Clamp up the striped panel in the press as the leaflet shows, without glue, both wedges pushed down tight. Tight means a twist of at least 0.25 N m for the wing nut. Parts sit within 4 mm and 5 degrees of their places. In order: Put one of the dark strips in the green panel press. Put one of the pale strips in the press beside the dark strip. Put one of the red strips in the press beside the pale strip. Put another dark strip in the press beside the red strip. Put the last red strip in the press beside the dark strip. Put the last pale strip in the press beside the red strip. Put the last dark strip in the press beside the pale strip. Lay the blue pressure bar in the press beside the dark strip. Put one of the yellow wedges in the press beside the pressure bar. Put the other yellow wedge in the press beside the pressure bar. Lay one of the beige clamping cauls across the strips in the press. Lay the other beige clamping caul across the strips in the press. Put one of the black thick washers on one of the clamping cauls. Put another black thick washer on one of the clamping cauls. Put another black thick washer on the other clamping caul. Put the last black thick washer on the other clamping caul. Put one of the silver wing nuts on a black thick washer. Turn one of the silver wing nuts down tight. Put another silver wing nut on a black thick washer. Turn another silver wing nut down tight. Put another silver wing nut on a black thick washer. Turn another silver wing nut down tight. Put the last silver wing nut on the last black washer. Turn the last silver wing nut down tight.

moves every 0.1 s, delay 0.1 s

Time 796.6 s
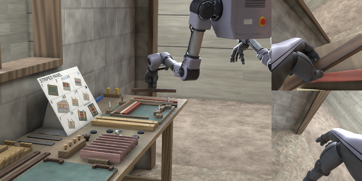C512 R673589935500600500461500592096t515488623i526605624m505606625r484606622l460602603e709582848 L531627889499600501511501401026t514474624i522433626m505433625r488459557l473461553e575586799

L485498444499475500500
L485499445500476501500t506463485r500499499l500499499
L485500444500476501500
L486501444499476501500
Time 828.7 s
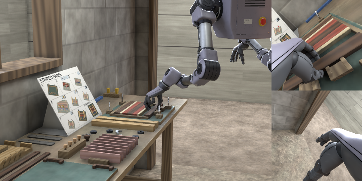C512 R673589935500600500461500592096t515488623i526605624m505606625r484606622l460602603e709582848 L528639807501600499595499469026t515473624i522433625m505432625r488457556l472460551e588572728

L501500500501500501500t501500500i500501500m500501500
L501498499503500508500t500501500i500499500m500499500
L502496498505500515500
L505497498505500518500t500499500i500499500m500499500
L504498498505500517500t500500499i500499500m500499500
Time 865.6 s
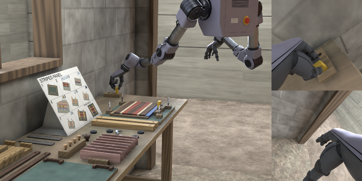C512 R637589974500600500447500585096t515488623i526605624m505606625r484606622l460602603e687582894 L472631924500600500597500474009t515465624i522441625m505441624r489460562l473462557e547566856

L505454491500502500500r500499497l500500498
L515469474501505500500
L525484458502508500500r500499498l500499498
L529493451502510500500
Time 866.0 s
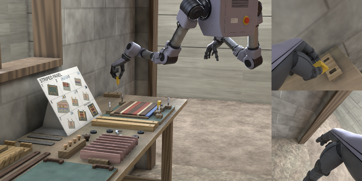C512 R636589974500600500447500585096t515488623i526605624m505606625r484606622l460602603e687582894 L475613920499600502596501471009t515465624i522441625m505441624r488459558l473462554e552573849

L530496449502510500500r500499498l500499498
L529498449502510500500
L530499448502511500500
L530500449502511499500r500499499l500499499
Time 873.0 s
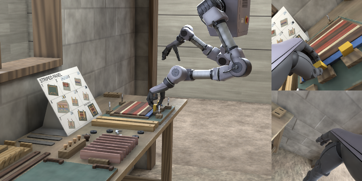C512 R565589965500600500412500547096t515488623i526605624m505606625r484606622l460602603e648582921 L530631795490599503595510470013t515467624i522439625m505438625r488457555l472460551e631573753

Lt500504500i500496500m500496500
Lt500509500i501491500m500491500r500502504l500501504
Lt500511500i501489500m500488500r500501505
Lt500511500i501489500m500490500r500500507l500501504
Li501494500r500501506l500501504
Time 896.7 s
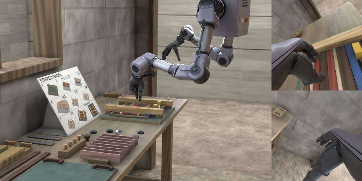C512 R565589965500600500412500547096t515488623i526605624m505606625r484606622l460602603e648582921 L507625812500600499515499401041t515481624i523425626m505425625r489460566l473462559e580580755

L479498446501472501500
L480499446500472501500
L480500446500472500500
L479500445500471500500
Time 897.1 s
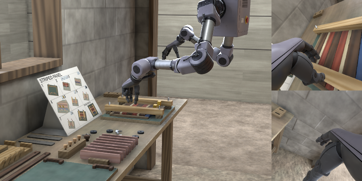C512 R565589965500600500412500547096t515488623i526605624m505606625r484606622l460602603e648582921 L498624789500600500555500417041t515481624i523425626m505425625r489460566l473462559e579563730

L479501445499471501500
L480502446499472501500
L480503446500472501500
L480503445499472501500
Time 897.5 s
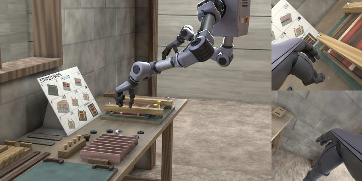C512 R565589965500600500412500547096t515488623i526605624m505606625r484606622l460602603e648582921 L489624765500600500585500448041t515481624i523425626m505425625r489460566l473462559e577547718

L480503445499471500500
L480503446499471500500
L479504444499471501500
L480505446499472501500
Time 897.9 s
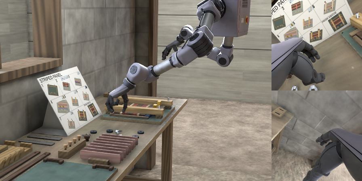C512 R565589965500600500412500547096t515488623i526605624m505606625r484606622l460602603e648582921 L480625742501600500599499488041t515481624i523425626m505425625r489460566l473462559e575542715

L483508455499477500500
L486513463499481500500
L493520479499489500500
L499523493
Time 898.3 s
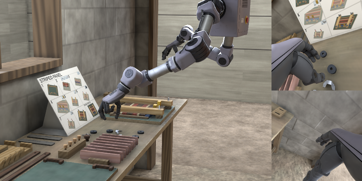C512 R565589965500600500412500547096t515488623i526605624m505606625r484606622l460602603e648582921 L473629724500600501598500519041t515481624i523425626m505425625r489460566l473462559e572548720

L501515500
L501506501
hold
hold
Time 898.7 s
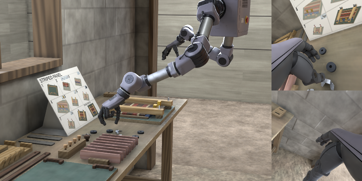C512 R565589965500600500412500547096t515488623i526605624m505606625r484606622l460602603e648582921 L473634723500600500598500520041t515481624i523425626m505425625r489460566l473462559e573555725

hold
hold
L498506507500499500500
L497512513
L497518514
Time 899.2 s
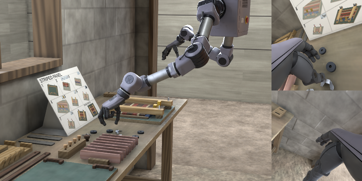C512 R565589965500600500412500547096t515488623i526605624m505606625r484606622l460602603e648582921 L473635724500600500598500521041t515481624i523425626m505425625r489460566l473462559e573556726

L498521509
L499518505500500501500
L500514502
L500508500
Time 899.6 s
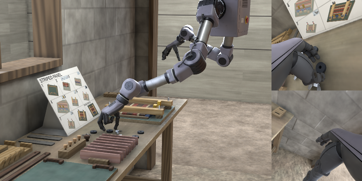C512 R565589965500600500412500547096t515488623i526605624m505606625r484606622l460602603e648582921 L472643729500600500598500521041t515481624i523425626m505425625r489460566l473462559e572564734

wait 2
Lt500498500
Li500502500m500501500
Lt500495500i500505500m500505500
hold
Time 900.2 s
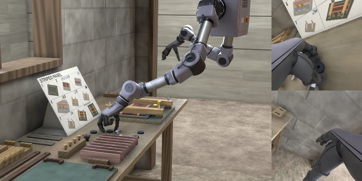C512 R565589965500600500412500547096t515488623i526605624m505606625r484606622l460602603e648582921 L471645729500600500598500521041t515482624i523426625m505425625r489460566l473462559e571566736

Li499506500m500505500
Lt500495500i499506500m500505500
Li499506500m500505500
Lt500495500i499507499m500505500
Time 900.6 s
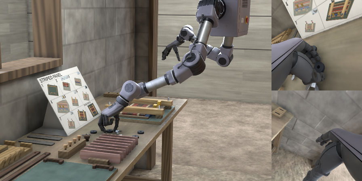C512 R565589965500600500412500547096t515488623i526605624m505606625r484606622l460602603e648582921 L471645729499600500598500521033t515479624i522431626m505432625r489460566l473462559e571565736

Lt500495500i499507499m500505500
Lt500498500i499506500m500505500
Li500501500m500501500
Lt501489497i500504498m500503498r500500499l500500499
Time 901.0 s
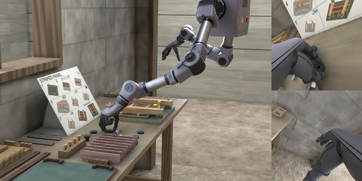C512 R565589965500600500412500547096t515488623i526605624m505606625r484606622l460602603e648582921 L471645729500600500598500521026t515478625i522437626m505437626r489460566l473462559e571565736

Lt502480495i499507497m500506497r500500497l500500497
L502500500t502476493i499510496m500509496
L501487500r500500497
L500471499t502482495i499510497m500508497r500500497l500500498
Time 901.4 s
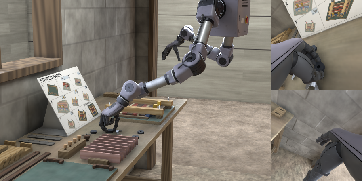C512 R565589965500600500412500547096t515488623i526605624m505606625r484606622l460602603e648582921 L472644729500600500598500521023t514475624i522437625m505437625r489460563l473462557e571565736

L499457498t502484496m500507497l500500498
L500449502500501500500t502482496m500508497r500500497l500500498
L501451515500507500500t502480495i499512497m500509497r500499497l500499498
L502457529500514499500t502479494m500509496l500499498
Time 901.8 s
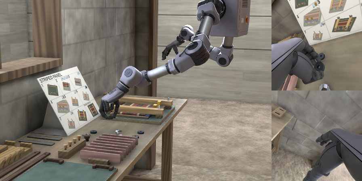C512 R565589965500600500412500547096t515488623i526605624m505606625r484606622l460602603e648582921 L472625730499600499598501519023t514475624i522437625m505437625r489460560l473462554e573552723

L504475544501521499500i499512496r500499498l500499498
L505489555501527499500r500499498l500499498
L506496560501530499500
L504497558501529500500
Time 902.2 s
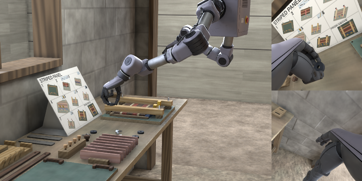C512 R565589965500600500412500547096t515488623i526605624m505606625r484606622l460602603e648582921 L474616750500600499599500486023t514475624i522437625m505437625r488459557l472461552e570540716

L504496558500529500500t503478494r500499499l500499499
L505497559500529500500
L504498559501530500500
L504499559501530500500
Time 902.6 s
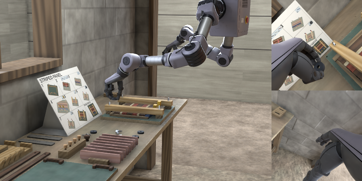C512 R565589965500600500412500547096t515488623i526605624m505606625r484606622l460602603e648582921 L476615775499600500584500445023t514475624i522437625m505437625r488457556l472460551e569554725

L504499559500530500500
L504500558500529500500
L504501558500529500500
L504501556500528499500
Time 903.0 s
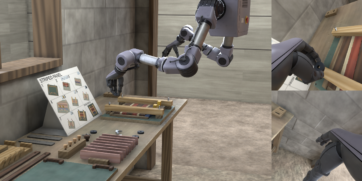C512 R565589965500600500412500547096t515488623i526605624m505606625r484606622l460602603e648582921 L478614801499600500552501414023t514475624i522437625m505437625r488457556l472459551e564569745

L505502557500529499500
L504502557500529500500
L504502557500528500500
L504502555500527500500
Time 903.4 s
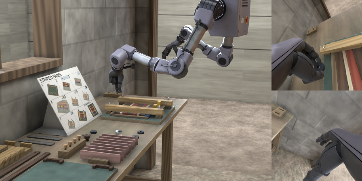C512 R565589965500600500412500547096t515488623i526605624m505606625r484606622l460602603e648582921 L480615826500600501510501401023t514475624i522437625m505437625r488457556l472459551e556577773

L504502549500525500500
L503502543500522500500
L502506530500515500500
L502510517500508500500
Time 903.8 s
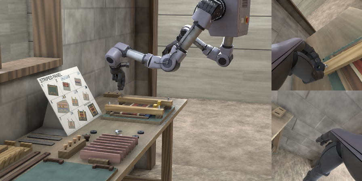C512 R565589965500600500412500547096t515488623i526605624m505606625r484606622l460602603e648582921 L481617847500600501475501403023t514475624i522437625m505437625r488457556l472459551e549574798

L502508506500504500500
L500503502t502485496i499509497m500505498
hold
hold
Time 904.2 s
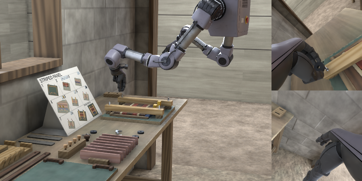C512 R565589965500600500412500547096t515488623i526605624m505606625r484606622l460602603e648582921 L482619850500600501469501405023t515475624i522437625m505437625r488457556l472459551e547572803

L504504498
L507508497
L506509498
L502507500
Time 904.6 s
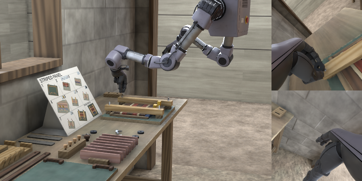C512 R565589965500600500412500547096t515488623i526605624m505606625r484606622l460602603e648582921 L484621849500600501469501405023t515476624i522437625m505437625r488457556l472459551e548573802

L500505501
L500504500
L500505500
L500505500
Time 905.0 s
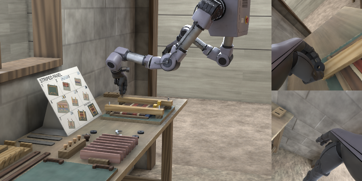C512 R565589965500600500412500547096t515488623i526605624m505606625r484606622l460602603e648582921 L484624849500600501469501405023t515476624i522437625m505437625r488457556l472459551e549573803

hold
hold
hold
L500504499
L500508499
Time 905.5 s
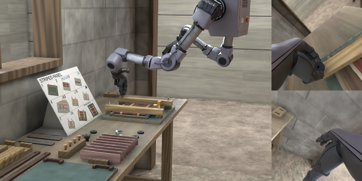C512 R565589965500600500412500547096t515488623i526605624m505606625r484606622l460602603e648582921 L484625849500600501469501405023t515476624i522437625m505437625r488457556l472459551e549573803

L500508500
L500506500
L500504500
hold
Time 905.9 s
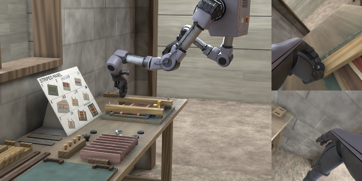C512 R565589965500600500412500547096t515488623i526605624m505606625r484606622l460602603e648582921 L484628849500600501469501405023t515475624i522437625m505437625r488457556l472459551e549573803

hold
hold
Lt501492499i500505499m500503499
Lt500501500i500501500m500501500
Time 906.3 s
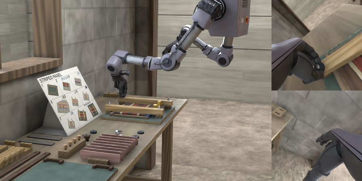C512 R565589965500600500412500547096t515488623i526605624m505606625r484606622l460602603e648582921 L484628849500600501469501405023t515476624i522437625m505437625r488457556l472459551e549573803

Li500499500m500499500
L500500500
Lt500500499i500499500m500499500
Lt500501500i500499500m500498500
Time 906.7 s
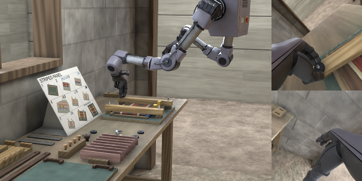C512 R565589965500600500412500547096t515488623i526605624m505606625r484606622l460602603e648582921 L484628849500600501469501405027t514478624i522435625m505436625r488457556l472459551e549573803

Lt500505500i501494500m500494500
Lt500506500i501490500m500490500r500502505l500501504
Lt501504500i501492500m500492500r500501505
Lt501501500r500500507l500501504
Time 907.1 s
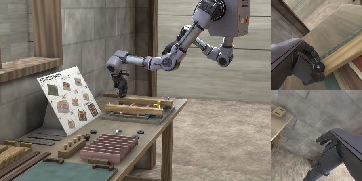C512 R565589965500600500412500547096t515488623i526605624m505606625r484606622l460602603e648582921 L484628849500600501469501405036t514481624i523430626m505430625r488458556l472460551e549573803

Lt500498500r500501506l500501504
Lt500498500l500501504
L500491500r500501503l500501504
L500477500l500501502
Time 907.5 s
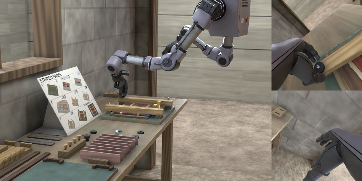C512 R565589965500600500412500547096t515488623i526605624m505606625r484606622l460602603e648582921 L484628849500600501469501405041t515482624i523426626m505426625r489460565l473461557e549573803

L497473488500494500500r500500501l500501501
L493481468500483500500
L490490450499474500500
L488495442500470500500
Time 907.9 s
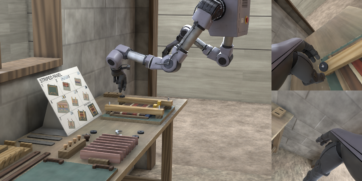C512 R565589965500600500412500547096t515488623i526605624m505606625r484606622l460602603e648582921 L482619843500600501481501402040t515481624i523426626m505426625r489460566l473462559e551575796

L487498441500469500500
L487498440500469499500
L487498441501469500500
L487498442500469501500
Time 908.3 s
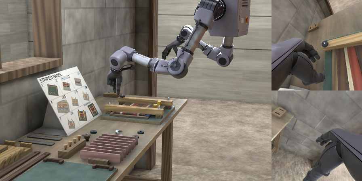C512 R565589965500600500412500547096t515488623i526605624m505606625r484606622l460602603e648582921 L477617817500600500527500404040t515481624i523426626m505426625r489460566l473462559e557576769

L488499442500470500500
L487499442500470500500
L487499440500469500500
L488500442500469500500
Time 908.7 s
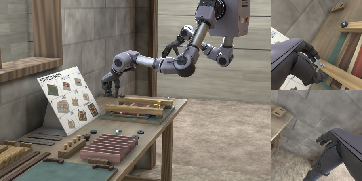C512 R565589965500600500412500547096t515488623i526605624m505606625r484606622l460602603e648582921 L471616792500600500567500426040t515481624i523426626m505426625r489460566l473462559e562568745

L487502441499469500500
L487502442499470500500
L487503442500469501500
L487503441499468501500
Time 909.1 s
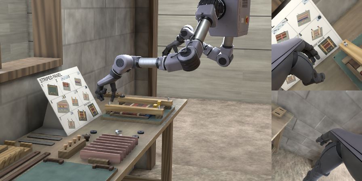C512 R565589965500600500412500547096t515488623i526605624m505606625r484606622l460602603e648582921 L465616766501600500593499464040t515481624i523426626m505426625r489460566l473462559e565559732

L488503440499469500500
L487503441499469500500
L487505440499468500500
L488507442499469500500
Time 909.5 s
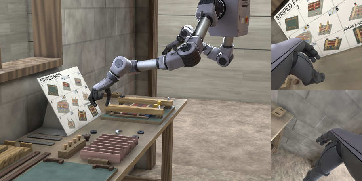C512 R565589965500600500412500547096t515488623i526605624m505606625r484606622l460602603e648582921 L459617740500600501600500510040t515481624i523426626m505426625r489460566l473462559e564555729

L491516454499475500500
L494530472499485500500
L498537489499493500500
L501534498
